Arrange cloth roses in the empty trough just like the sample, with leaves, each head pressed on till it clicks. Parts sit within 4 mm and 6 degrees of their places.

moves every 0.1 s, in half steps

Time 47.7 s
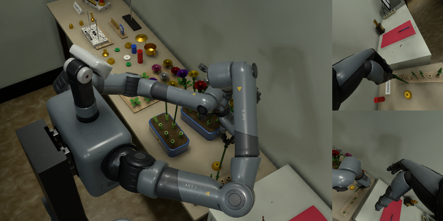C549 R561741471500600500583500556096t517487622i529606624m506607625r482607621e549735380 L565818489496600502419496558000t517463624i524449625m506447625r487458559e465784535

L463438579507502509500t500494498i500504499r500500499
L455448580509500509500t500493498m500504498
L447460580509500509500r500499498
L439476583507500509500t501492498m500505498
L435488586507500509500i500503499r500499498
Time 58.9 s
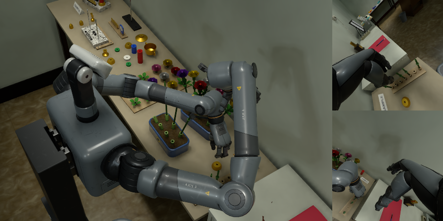C549 R561741472500600500583500556096t517487622i529606624m506607625r482607621e549735380 L555828480500600501457499590022t517472624i525434625m506434625r487460566e463787535

L530580448496508496500
L517576472
L505562491
L500538500
hold
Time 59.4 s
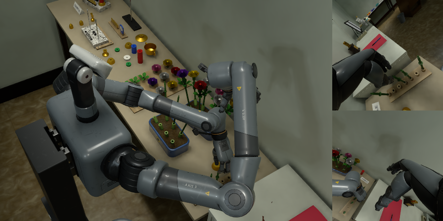C549 R561741472500600500583500556096t517487622i529606624m506607625r482607621e549735380 L559843475501600500459500591022t517472624i525434625m506434625r487460566e467790525

L500502500500500500500
hold
hold
L500514502
L500528504
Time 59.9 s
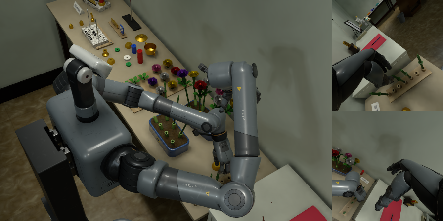C549 R561741471500600500583500556096t517487622i529606624m506607625r482607621e549735380 L559846475500600500459500591022t517472624i525434625m506434625r487460566e467790525

L500536502
L500536500
L498536500
L498530500
L500516500
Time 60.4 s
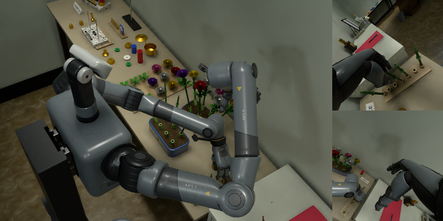C549 R561741471500600500583500556096t517487622i529606624m506607625r482607621e549735380 L559854475500600500459500591022t517472624i525434625m506434625r487460566e467792522

hold
hold
Lt500497500i500504500m500503500
Lt500495500i499506500m500505500
Lt500495500i499507500m500505500
Lt500495500i499507500m500505500
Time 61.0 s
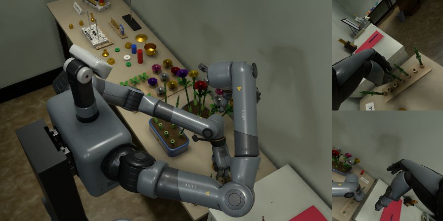C549 R561741471500600500583500556096t517487622i529606624m506607625r482607621e549735380 L559854475501600500459500591012t517468624i525440625m506439625r487460566e467792522

Lt500495500i499507500m500505500
Lt500495500i499507499m500505500
Lt500495500i499506499m500505500
Lt500495500m500505500
Lt500499500i500501500m500503500
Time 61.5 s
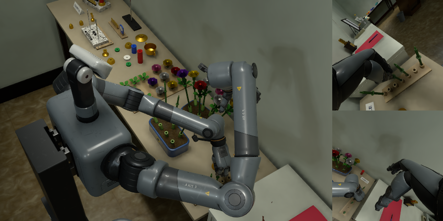C549 R561741471500600500583500556096t517487622i529606624m506607625r482607621e549735380 L559854475501600500459500591000t517462624i524448625m506445625r487460566e467792522

Lt501496498i500502499m500502498
L500502500t501492496i500503498m500503497r500500497
Lt501491497
Li500503499r500500497
L498496500m500504499r500500497
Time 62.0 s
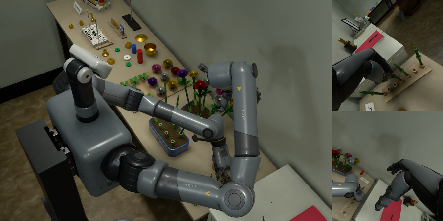C549 R561741471500600500583500556096t517487622i529606624m506607625r482607621e549735380 L559855475501600500459500591000t517460623i524449624m506444624r487460563e467792521

L498480500r500500497
L500464502t500495498m500505498r500500497
L500456502
L495458507r500499497
L483456524
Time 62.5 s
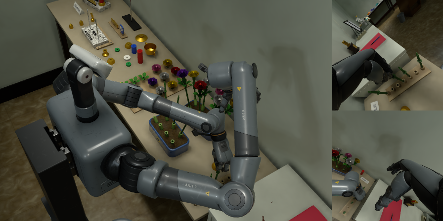C549 R561741471500600500583500556096t517487622i529606624m506607625r482607621e549735380 L558845477501600500459500591000t517460623i524450624m506445624r487459559e466791525

L471450544
L457444561i500501500r500499498
L448440570
L442442573500498500500
L438446575498494500500
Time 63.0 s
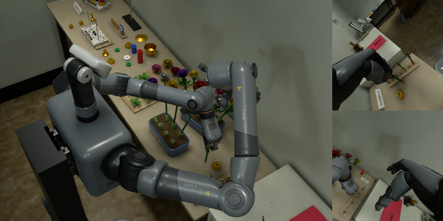C549 R561741472500600500583500556096t517487622i529606624m506607625r482607621e549735380 L545830494502600501458500591000t517460623i524450624m506445624r486458556e454790540

L434452576494486499500
L430458576490476497500
L426466579487470495500
L423474581487468495500
L423482581489470495500
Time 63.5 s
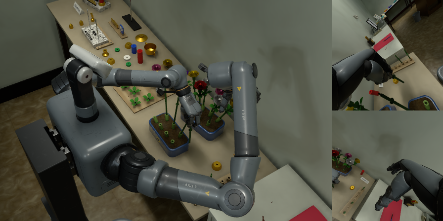C549 R561741472500600500583500556096t517487622i529606624m506607625r482607621e549735380 L526820515507599492437511577000t517460623i524450624m506445624r486458556e426791551

L425488581489470495500
L425494581487470495500
L425498581487470495500t499494498r500499500
L425504583489470495500
L425510585489468495500
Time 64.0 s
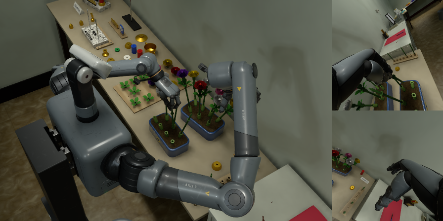C549 R561741472500600500583500556096t517487622i529606624m506607625r482607621e549735380 L506819538516597485419522555000t517460623i524450624m506445624r486457556e395787550

L427514583489468495500
L427516583489470495500
L429520582489470495500
L431522582489470493500
L431526582489470493500
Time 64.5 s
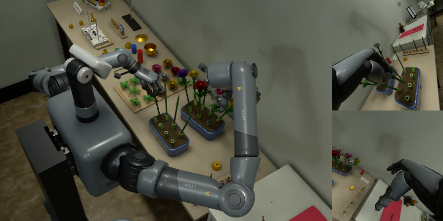C549 R561741471500600500583500556096t517487622i529606624m506607625r482607621e549735380 L487824560528594480409532527000t517460623i524450624m506445624r486457556e375785540

L433528582489470495500
L440528573490474497500
L452528558492478497500e486504481
L476528533496486498500
L497526510
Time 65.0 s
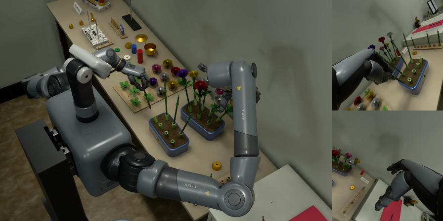C549 R561741472500600500583500556096t517487622i529606624m506607625r482607621e549735380 L476831575534592479407536506000t517460623i524450624m506445624r486457556e369787533

L504516500500498500500
hold
hold
hold
L500502478499500494500
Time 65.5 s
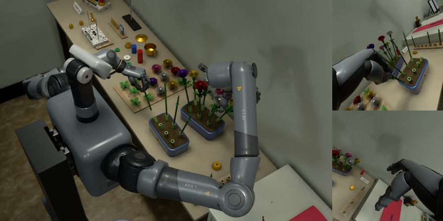C549 R561741471500600500583500556096t517487622i529606624m506607625r482607621e549735380 L476833575535592480407536506000t517460623i524450624m506445624r486457556e370788533

L501504460501498488500
L504512461501496488500
L505516473499498492500
L504512485500500496500
hold
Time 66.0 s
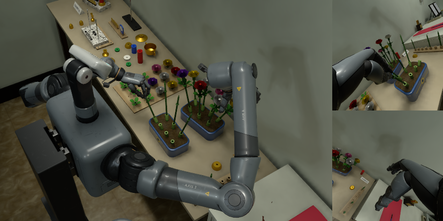C549 R561741471500600500583500556096t517487622i529606624m506607625r482607621e549735380 L477835567542588480410544504000t517460623i524450624m506445624r486457556e367791526

hold
hold
L500500498
L500504498
L502508498
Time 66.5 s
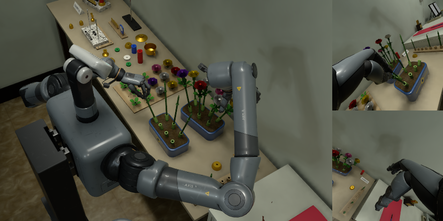C549 R561741471500600500583500556096t517487622i529606624m506607625r482607621e549735380 L477836567542588480410544504000t517460623i524450624m506445624r486457556e367792525

L504508498
L504510498
L504510498t500495499m500506497
L504510498
L504508498
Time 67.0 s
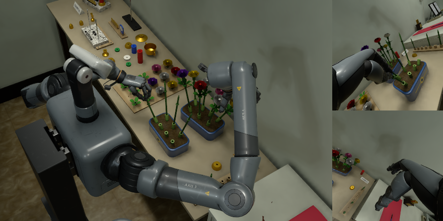C549 R561741472500600500583500556096t517487622i529606624m506607625r482607621e549735380 L478838567542588480410544504000t517461623i524450624m506445624r486457556e368793525

L502508498
L502508500
L504510500
L504510498
L504510498
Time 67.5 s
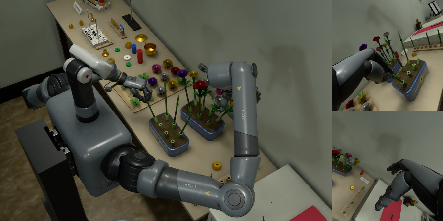C549 R561741472500600500583500556096t517487622i529606624m506607625r482607621e549735380 L479841566542588480410544504000t517460623i524450624m506445624r486457556e369794525

L504510498
L504508498
L504506498
L502506498
L502506498
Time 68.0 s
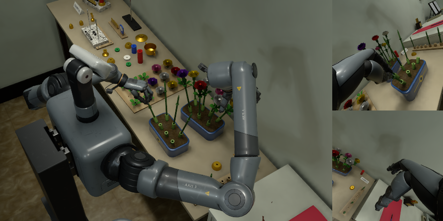C549 R561741472500600500583500556096t517487622i529606624m506607625r482607621e549735380 L480843566542588480410544504000t517460623i524450624m506445624r486457556e370795525

L502506498
L502504500
L502506498
L500500500
hold
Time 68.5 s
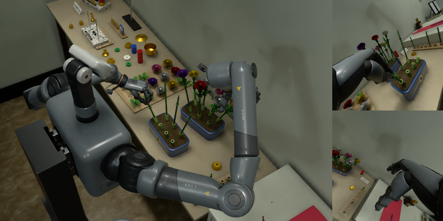C549 R561741471500600500583500556096t517487622i529606624m506607625r482607621e549735380 L480844566542588480410544504000t517461623i524450624m506445624r486457556e370795525

hold
hold
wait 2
Lt500496499m500503499
Lt500499500m500501500
Lt500501500i500499500m500499500
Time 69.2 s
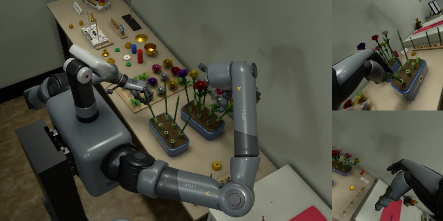C549 R561741471500600500583500556096t517487622i529606624m506607625r482607621e549735380 L480844566542588480410544504000t517461624i524450624m506445624r486457556e371795525

Lt500502500i500498500m500499500
Lt500502500i500497500m500498500
Lt500503499i500496500m500498499
Lt500507500i501489501m500493500r500501502
Lt500509500i502482501m500488500r500501505
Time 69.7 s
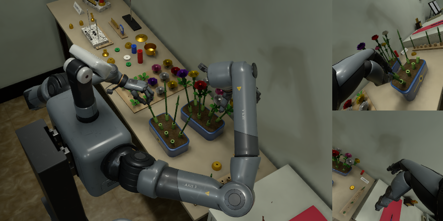C549 R561741472500600500583500556096t517487622i529606624m506607625r482607621e549735380 L480844566542588480410544504009t517466623i524443624m506439624r486457557e371795525

Li501485500r500501505
Li501494500m500497500r500501505
Lt500502500r500501505
Lr500501504
Li500501500r500501503
Lr500501502
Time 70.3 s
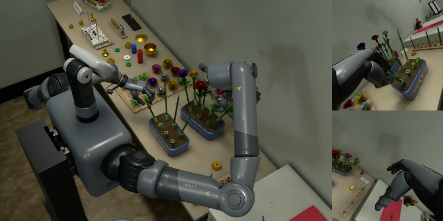C549 R561741472500600500583500556096t517487622i529606624m506607625r482607621e549735380 L480844566542588480410544504023t517472623i525433624m506433624r487459565e371795525

L498494500
L492478503
L487464508
L485458508
L490460499500504500500
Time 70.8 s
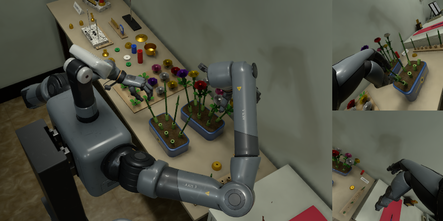C549 R561741472500600500583500556096t517487622i529606624m506607625r482607621e549735380 L478839567542588480410544504023t517472623i525433624m506433624r487460567e368792525

L505464473504512502500
L522466447508520503500
L536466424511528505500
L544464408511534507500
L550470404511536507500
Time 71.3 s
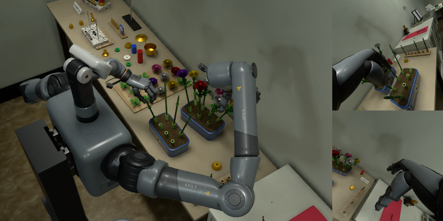C549 R561741471500600500583500556096t517487622i529606624m506607625r482607621e549735380 L484828551535591479412539526023t517472623i525433624m506433624r487460567e368789530

L554480403511536505500
L558492405511536505500
L562504408513536505500
L567516412513534505500
L569526414511534505500
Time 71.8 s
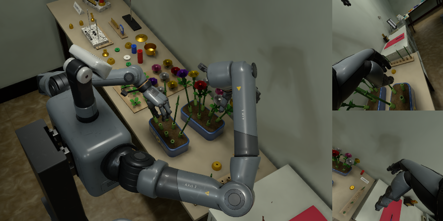C549 R561741472500600500583500556096t517487622i529606624m506607625r482607621e549735380 L499827526523595480424530558023t517472623i525433624m506433624r487460567e383791541

L569532418511534505500
L571536419513536505500
L574538423513536505500
L574536423513534505500
L576532423511534505500
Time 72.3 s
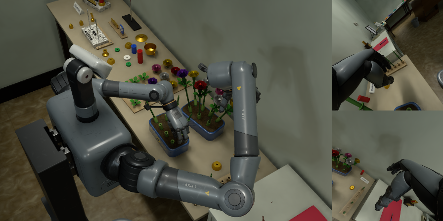C549 R561741472500600500583500556096t517487622i529606624m506607625r482607621e549735380 L518837504512598486446518582023t517472623i525433624m506433624r487460567e414798545

L578526423511534505500
L580518421513534505500
L580510421513536505500
L580502421512536503500
L576496423510532503500
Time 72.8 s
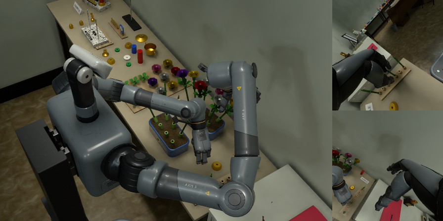C549 R561741472500600500583500556096t517487622i529606624m506607625r482607621e549735380 L539842483503600495476506597023t517472623i525433624m506433624r487460567e450796536

L567490430510528503500
L552492446508522503500
L529506471504512502500
L509516491
L500512500
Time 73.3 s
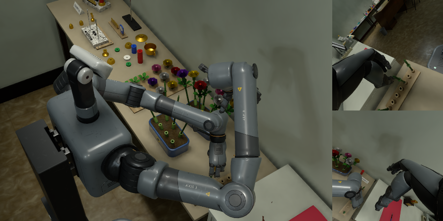C549 R561741471500600500583500556096t517487622i529606624m506607625r482607621e549735380 L551843471500600501493499600023t517472623i525433624m506433624r487460567e469789524

hold
hold
hold
L500516500
L500532502
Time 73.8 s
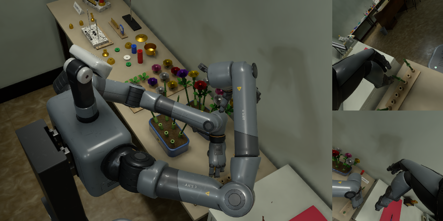C549 R561741471500600500583500556096t517487622i529606624m506607625r482607621e549735380 L551844471501600501492499600023t517472623i525433624m506433624r487460567e468789524

L500538500
L500536500500500498500
L500534500
L500530500
L500518500
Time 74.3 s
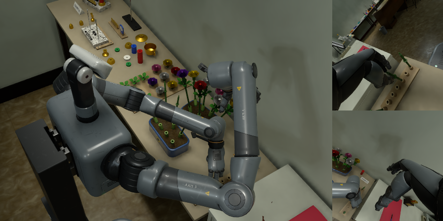C549 R561741471500600500583500556096t517487622i529606624m506607625r482607621e549735380 L551854471501600500492500600023t517472623i525433624m506433624r487460567e468791520

hold
hold
hold
Lt500496500i500504500m500504500
L498500500
Lt500496500i500504500m500505500
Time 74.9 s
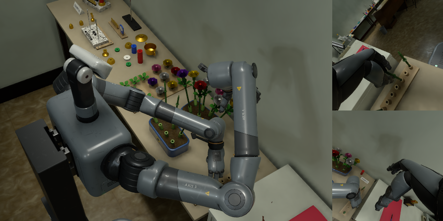C549 R561741471500600500583500556096t517487622i529606624m506607625r482607621e549735380 L551855471501600501492500600017t517470623i525436624m506436624r487460567e468791520

Lt500496500i500504500m500505500
L500500500t500496500i500504500m500505500
Lt500496500i500504500m500505500
Lt500496500i500504500m500505500
Lt500496500i500504500m500505500
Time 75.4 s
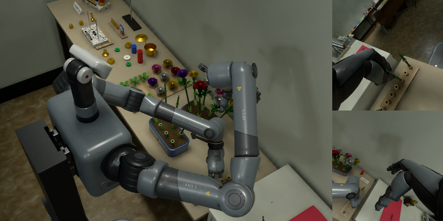C549 R561741471500600500583500556096t517487622i529606624m506607625r482607621e549735380 L551855471501600501492500600005t517464623i525442625m506443625r487460567e468791520

Lt500496500i500505500m500505500
Lt500496500i500505500m500504500
Lt500499500i500501500m500501500
Lt501495498i500501499m500501499r500500499
Lt501492497i500503498m500503498r500500497
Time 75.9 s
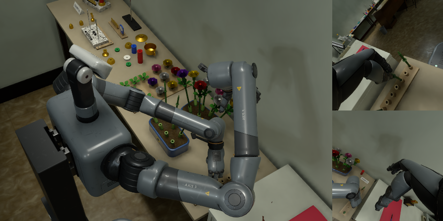C549 R561741471500600500583500556096t517487622i529606624m506607625r482607621e549735380 L551855471501600501492500600000t517462624i524445625m506447625r487460567e468791520

hold
Li500505498m500504498r500500497
Lr500500497
Lt500496499i500504499m500501499r500500497
Lr500500497
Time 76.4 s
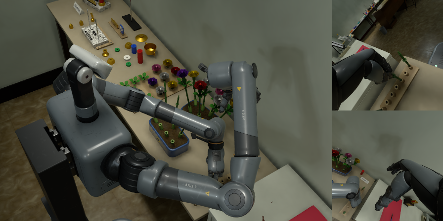C549 R561741471500600500583500556096t517487622i529606624m506607625r482607621e549735380 L551855471501600501492500600000t517460623i524445624m506449624r487460562e468791520

Lr500499498
L500490500m500501500
L500472500
L500456502
L498452502
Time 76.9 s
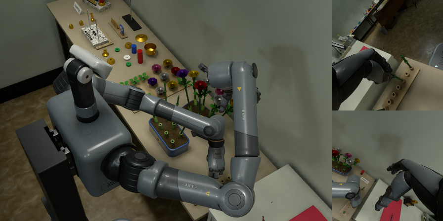C549 R561741471500600500583500556096t517487622i529606624m506607625r482607621e549735380 L551850471501600501492500600000t516461623i524445625m506448624r487459560e468791522

L489448513
L476440533
L460438553498498500500
L449440566498496498500t501494498m500502499r500499499
L442448575498492496500t501493498m500503499
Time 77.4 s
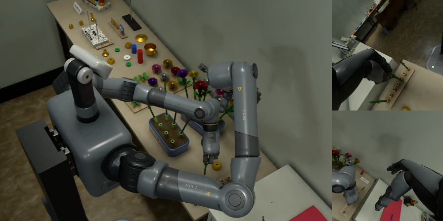C549 R561741471500600500583500556096t517487622i529606624m506607625r482607621e549735380 L545836479502600500491500600000t516461623i524445625m506448624r487459560e459790535

L438454577499490494500r500499498
L434462578499488494500r500499498
L433470580497488494500
L433480582497488494500
L433490584497488494500
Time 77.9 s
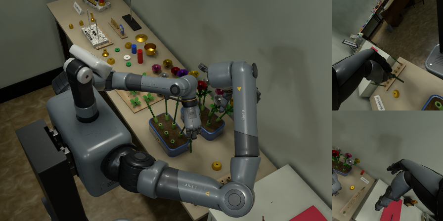C549 R561741471500600500583500556096t517487622i529606624m506607625r482607621e549735380 L526824503510600499480503598000t517460623i524445625m506449624r486457557e435791549

L431496586499488494500
L429502584499488494500
L431504582497488494500
L431504584497488492500
L431504584499488492500
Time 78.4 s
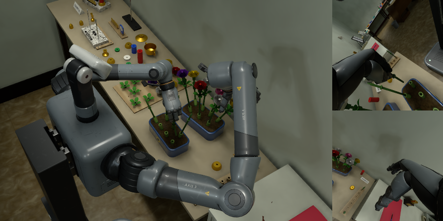C549 R561741472500600500583500556096t517487622i529606624m506607625r482607621e549735380 L508824526517599499469507595000t517460623i524445625m506449624r486457557e407787554

L433504584499488494500
L437504580499488494500
L444502571499490494500
L462508553500492496500
L483516528
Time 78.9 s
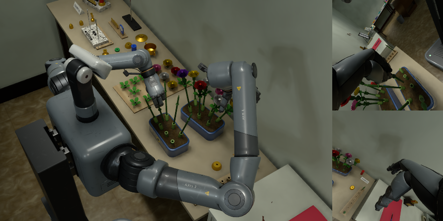C549 R561741472500600500583500556096t517487622i529606624m506607625r482607621e549735380 L493825546523597500460510591000t517460623i524445625m506449624r486457557e389782552

L497516508t501495499m500501499
Lt501496499i500503499
L502502500r500501501
hold
Lr500501502
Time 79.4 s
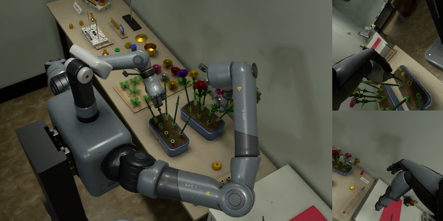C549 R561741471500600500583500556096t517487622i529606624m506607625r482607621e549735380 L493828547523597500460510591000t517460623i524444625m506449624r487458558e389782551

L492504503498500500500
L481514510492500501500
L477522513492502501500
L483526510494502501500
L492520505
